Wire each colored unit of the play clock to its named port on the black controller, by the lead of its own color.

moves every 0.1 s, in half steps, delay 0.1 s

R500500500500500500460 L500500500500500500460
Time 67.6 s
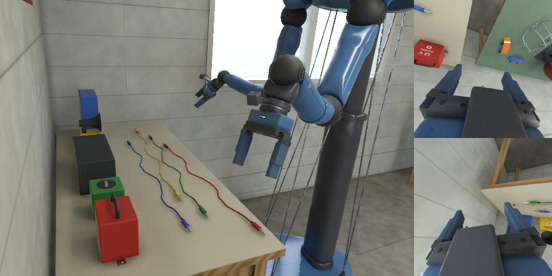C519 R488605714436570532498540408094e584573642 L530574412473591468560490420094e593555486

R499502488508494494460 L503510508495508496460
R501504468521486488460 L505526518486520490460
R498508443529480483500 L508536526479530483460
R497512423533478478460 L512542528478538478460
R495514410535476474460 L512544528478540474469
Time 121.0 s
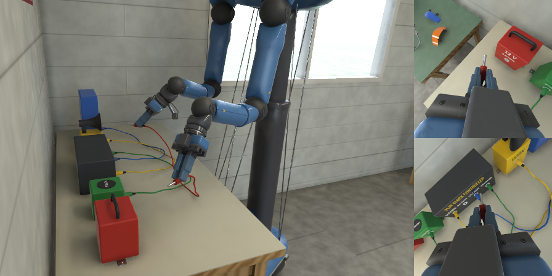C519 R431603570433574490503516599014e507572646 L483604452473574439420518558014e549572550

R492592438493470497500 L469588504496536498500
R493598450493470497500 L477590506498534497500
R494592466493470497500 L482586502495534496500
R494580477493470497500 L483576499495534496500
R492560484495472496500 L484558498496530498500
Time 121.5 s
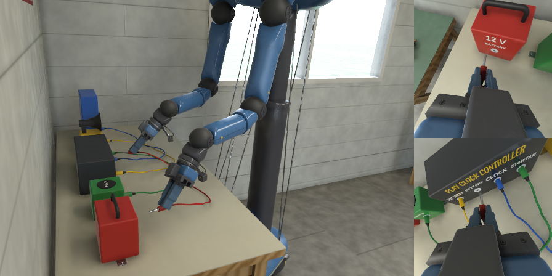C519 R428627553441573467475522594014e503570640 L474627452456573448445523580014e547571546

R488538489496478498500 L486536497497524499500
R488520496497488499500 L488518496499512498500
R492508498 L491506497
R494502499 L494502499
hold
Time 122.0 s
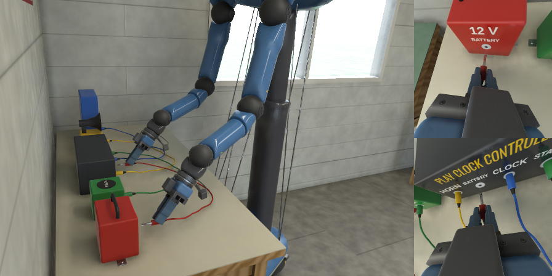C519 R425637550448573455460525588014e499569638 L470637451448573455460526588014e544569540

hold
hold
hold
R492502498 L493500497500502500500
R483502497 L487500494
R482502495 L486498493
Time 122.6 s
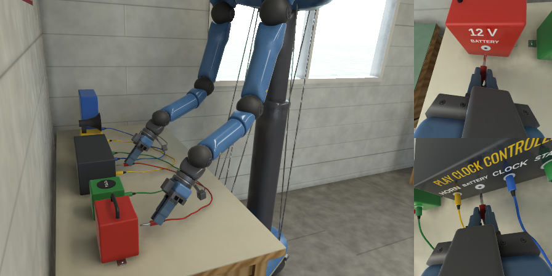C519 R424637550448573456460525588014e499569637 L468637451448573455461526588014e543569539

R484500494 L486498493
R486498493 L486498493
R487500494 L487500494
R483498492 L484498494
R480498492 L480498492
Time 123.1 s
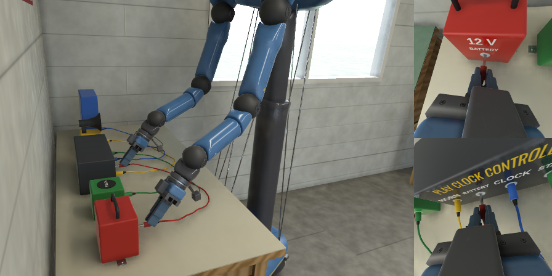C519 R419637548448573455460525588014e495567634 L464637449448573455460526588014e540567536

R473500489 L473500489
R469500487 L468500488
R469500487 L468498488
R466498484498500501500 L467498486
R464498483 L463498484499502503500
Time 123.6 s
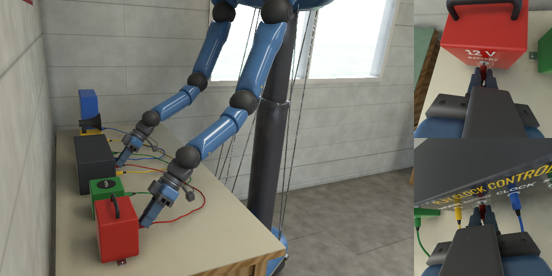C519 R415637545449574456460525588014e490563628 L460637446449574456460526588014e534563530

R467498483 L467498486
R472498487 L473498489
hold
hold
R486498493 L487500494
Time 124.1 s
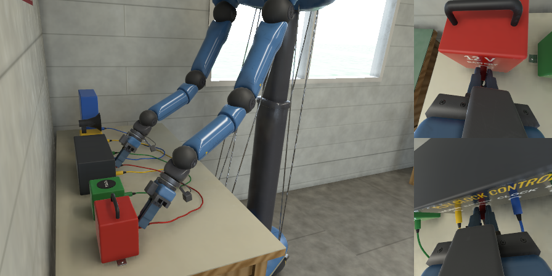C519 R413637545450575456460525588014e487560626 L458637446450574456460525588014e531560527

R496500498 L498500501
R503500501 L503500505
R505500504 L506500506
R505500504 L504500507
hold
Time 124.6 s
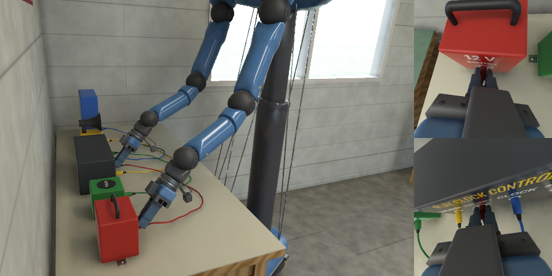C519 R413637545449573455460526588014e489563629 L458637446448573455460526588014e534563530

hold
R501498502500500500500 L501498502500500500500 B500500500
hold
hold
hold
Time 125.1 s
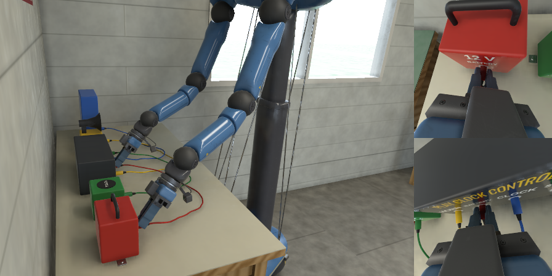C519 R413637545449573455460526588014e489563628 L458637446448573455460526588014e534563530

R501498502500500500518 L501498502500500500518
hold
hold
hold
hold
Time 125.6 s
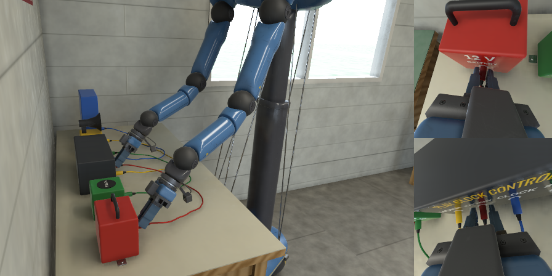C519 R413637545449573455460526588028e489563628 L458637446448573455460526588018e534563530

hold
R508494504501500502500 L508494504503500501500
R522482514507500503500 L520482516508502502500
R533468524511500502540 L534468525512502504540
R544454530514500503540 L547454531514500503540
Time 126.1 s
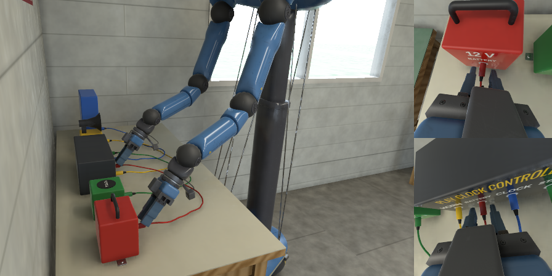C519 R416635547448574458460522589032e492565631 L461634448447574459461522589032e536565532

R551446533514500503540 L551446533513500501540
R554446531514500503540 L554446531513500501540
R555450525513500501540 L557450527514500503540
R556454523513500501538 L556452523514500500540
R556456523513500501500 L557454520514498500538
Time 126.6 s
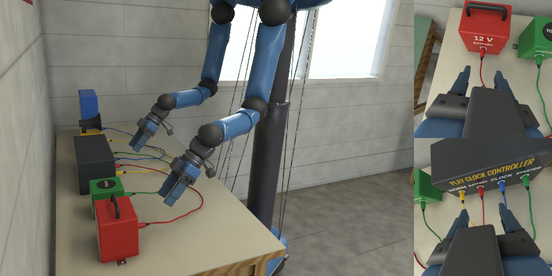C519 R431620555446578467459510591072e503571642 L476620457446578468460509591063e548571543

R554458519514500500500 L555460518514498500500
R549464516512500499500 L547466517512500499500
R536476510507500500500 L534474511509500499500
R521486506504500499500 L521484506
R508494502 L508494502
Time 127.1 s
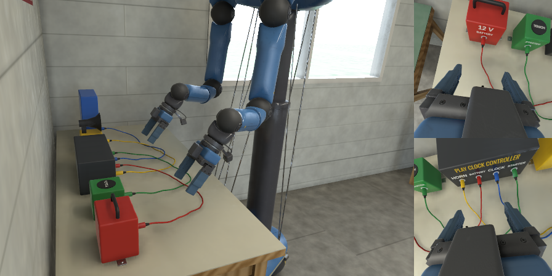C519 R443611560446580475459501591094e509572646 L488611461446581476459500591094e553572547

hold
hold
hold
hold
hold
hold
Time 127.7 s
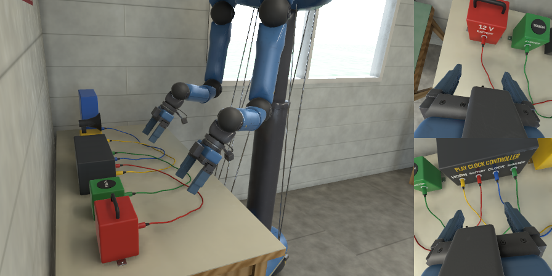C519 R444611560446581475459500591094e509572646 L489610461446581476459500591094e553572548

hold
hold
hold
hold
hold
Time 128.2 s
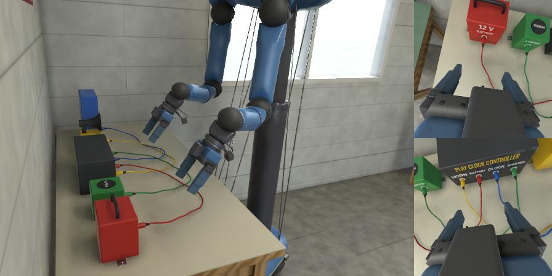C519 R444611560446581475459500591094e509572646 L489610461446581476459500591094e553572548

hold
hold
hold
hold
hold
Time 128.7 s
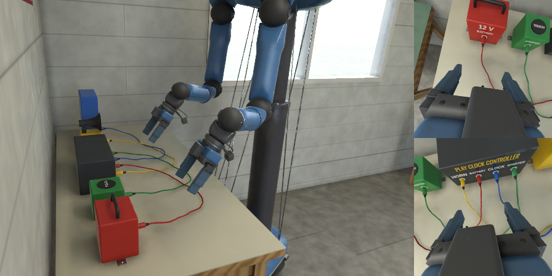C519 R444611560446581475459500591094e509572646 L489610461446581476459500591094e553572548

done
